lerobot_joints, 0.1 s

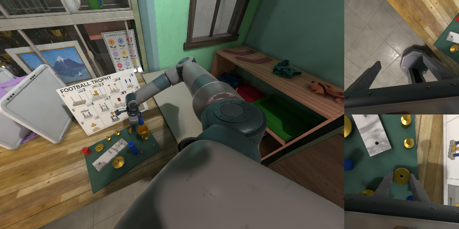R joints 74 52 -104 103 -107 52 -2, 579 -266 25, 13 22 -97, 85 -53 0, 48. L joints 108 72 -83 131 -70 104 -96, 410 366 395, 0 0 -100, 37 -93 0, 128. Torso joints 851. Base. Head -55 50. Camera 99 -63 713, 37 -53 -76, -82 -57 0
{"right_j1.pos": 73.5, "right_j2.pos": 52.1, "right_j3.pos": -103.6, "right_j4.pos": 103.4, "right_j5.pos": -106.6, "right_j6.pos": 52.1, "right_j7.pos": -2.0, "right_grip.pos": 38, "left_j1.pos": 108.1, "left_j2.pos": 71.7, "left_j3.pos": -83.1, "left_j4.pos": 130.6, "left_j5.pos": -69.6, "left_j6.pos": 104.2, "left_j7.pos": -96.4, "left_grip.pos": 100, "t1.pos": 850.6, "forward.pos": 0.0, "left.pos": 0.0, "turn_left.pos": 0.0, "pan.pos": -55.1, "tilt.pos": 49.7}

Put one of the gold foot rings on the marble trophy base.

{"right_j1.pos": 75.7, "right_j2.pos": 53.1, "right_j3.pos": -102.8, "right_j4.pos": 105.6, "right_j5.pos": -105.1, "right_j6.pos": 54.5, "right_j7.pos": -1.6, "right_grip.pos": 30, "left_j1.pos": 108.1, "left_j2.pos": 71.8, "left_j3.pos": -83.1, "left_j4.pos": 130.6, "left_j5.pos": -69.6, "left_j6.pos": 104.2, "left_j7.pos": -96.4, "left_grip.pos": 100, "t1.pos": 850.7, "forward.pos": 0.0, "left.pos": 0.1, "turn_left.pos": 0.0, "pan.pos": -55.0, "tilt.pos": 49.7}
